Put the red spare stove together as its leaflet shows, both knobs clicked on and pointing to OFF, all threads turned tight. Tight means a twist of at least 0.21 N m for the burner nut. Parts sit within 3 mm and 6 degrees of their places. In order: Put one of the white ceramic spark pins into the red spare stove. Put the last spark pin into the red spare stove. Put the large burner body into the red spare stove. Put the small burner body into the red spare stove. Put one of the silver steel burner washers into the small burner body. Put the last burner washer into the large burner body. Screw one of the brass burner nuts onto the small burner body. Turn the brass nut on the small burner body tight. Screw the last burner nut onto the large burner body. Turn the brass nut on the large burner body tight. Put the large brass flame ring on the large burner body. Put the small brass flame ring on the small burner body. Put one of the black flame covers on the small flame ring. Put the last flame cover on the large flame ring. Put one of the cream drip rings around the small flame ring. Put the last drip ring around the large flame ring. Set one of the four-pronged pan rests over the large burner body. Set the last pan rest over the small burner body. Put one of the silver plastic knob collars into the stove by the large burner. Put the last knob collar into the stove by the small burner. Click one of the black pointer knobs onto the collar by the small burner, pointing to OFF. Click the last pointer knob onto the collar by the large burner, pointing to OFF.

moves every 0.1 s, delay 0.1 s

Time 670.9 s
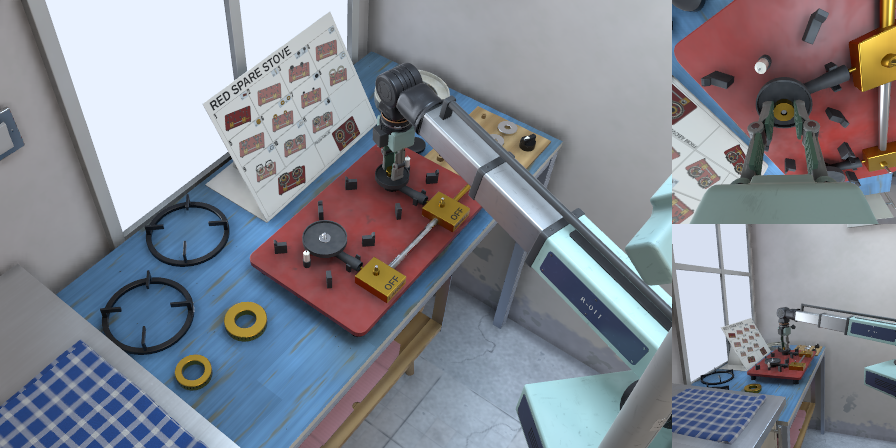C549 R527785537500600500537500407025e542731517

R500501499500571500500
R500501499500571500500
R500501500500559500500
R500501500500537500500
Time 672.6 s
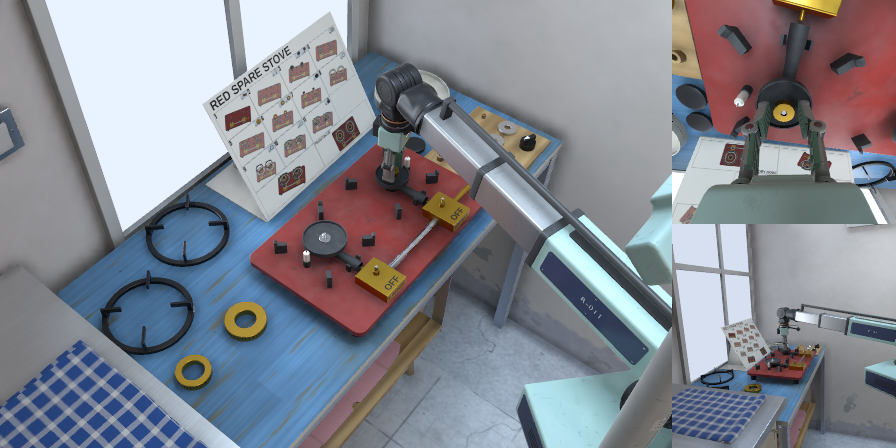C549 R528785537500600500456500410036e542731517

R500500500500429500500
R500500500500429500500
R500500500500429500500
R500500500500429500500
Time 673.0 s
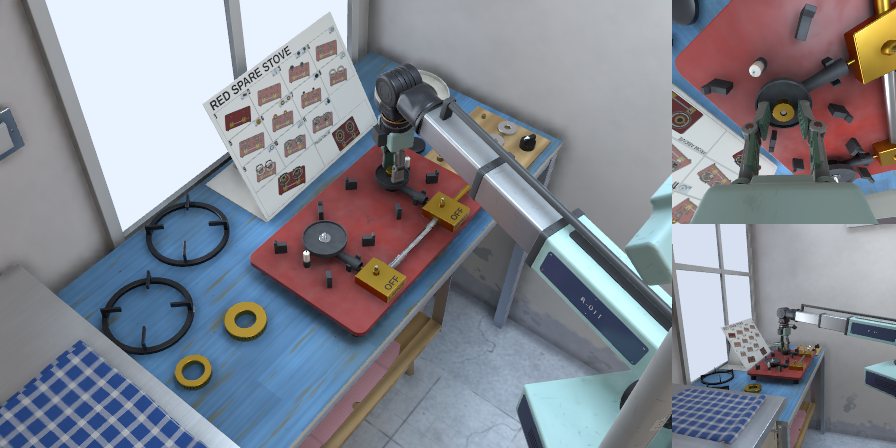C549 R528785537500600500546500411036e542731517

R500500500500428500500
R500500500500428500500
R500500500500429500500
R500500500500429500500
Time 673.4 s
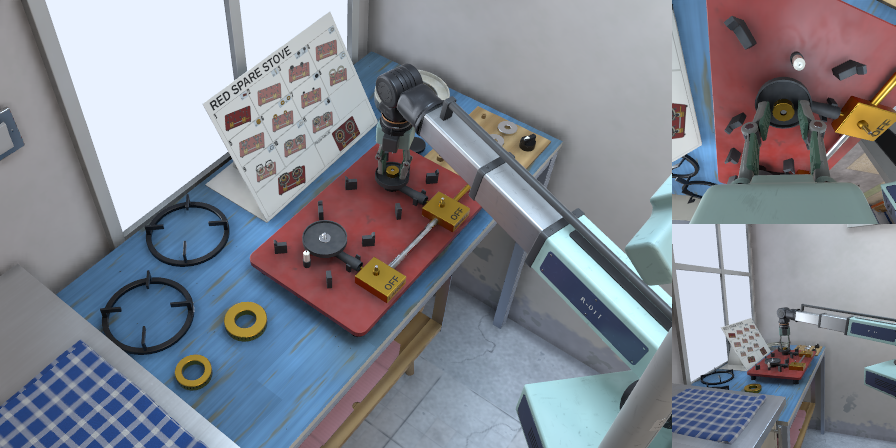C549 R528785537500600500597500476036e542731517

R500500500500429500500
R500500500500429500500
R500500500500429500500
R500500500500429500500
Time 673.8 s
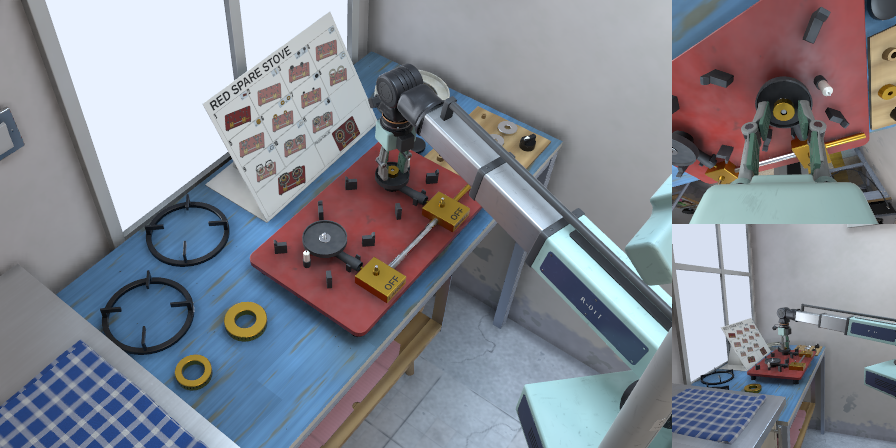C549 R528785537500600500583500556036e542731517

R500500500500428499500
R500500500500428499500
R499500500500429500500
R500500500500429500500
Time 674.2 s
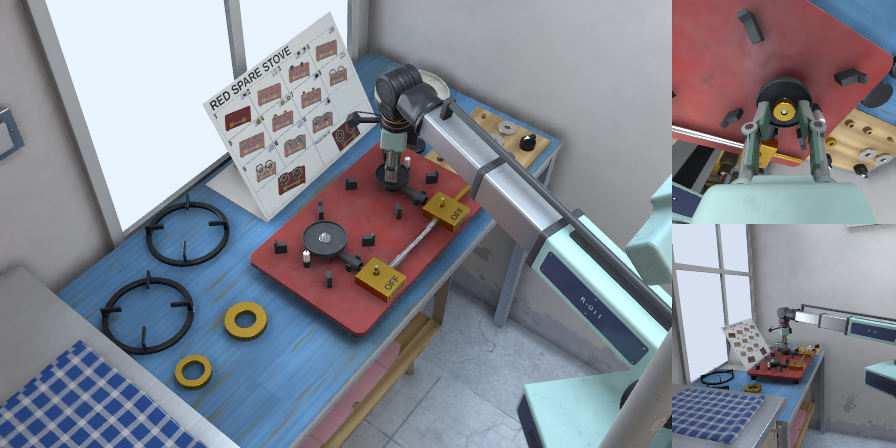C549 R528785537500600500512500599036e542731517

R500500500500429500500
R500500500500429500500
R500500500500429500500
R500500500500429500500
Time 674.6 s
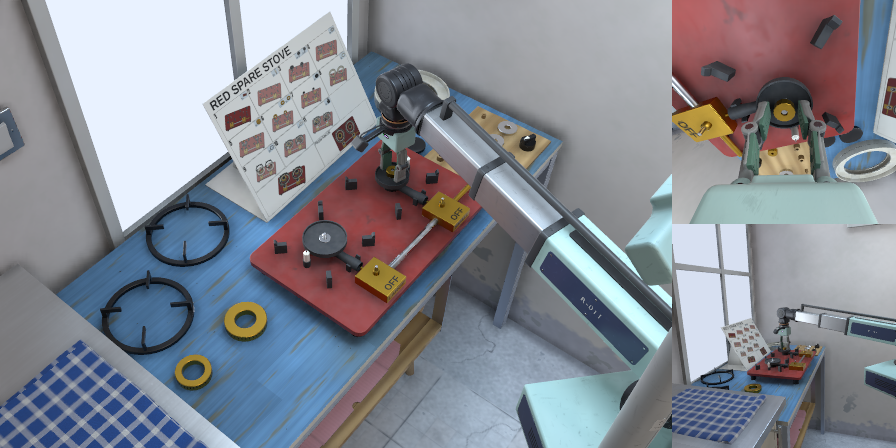C549 R527785537500600500434500575036e542731517

R500500500500428500500
R500500500500432500500
R500500500500452500500
R500500500500475500464
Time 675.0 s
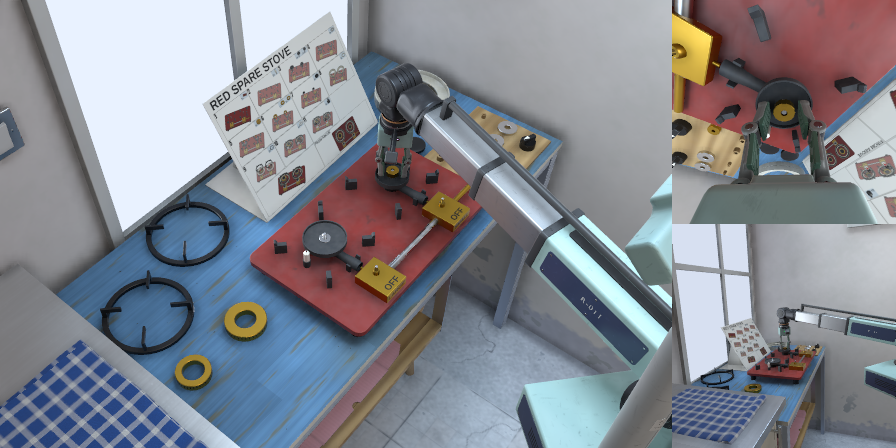C549 R527785537500600500400500503036e542731517

hold
hold
hold
hold
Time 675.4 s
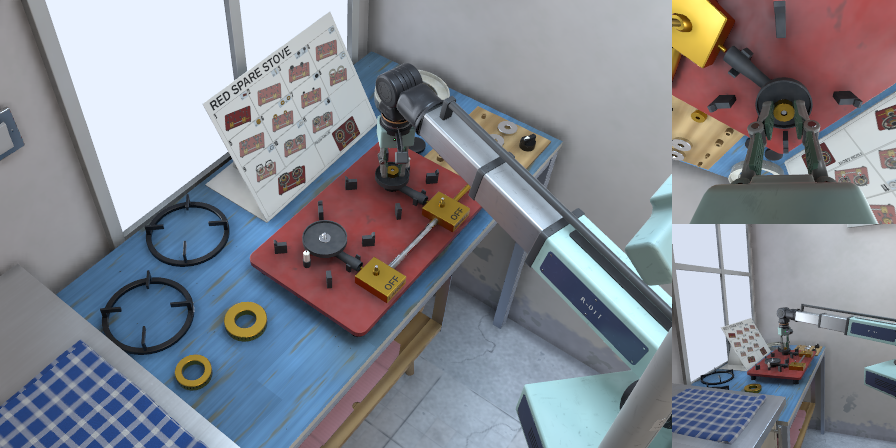C549 R527785537500600500401500490025e542731517

hold
R500500500500504500500
R500500500500523500500
R500500500500545500500
R500500500500561500500
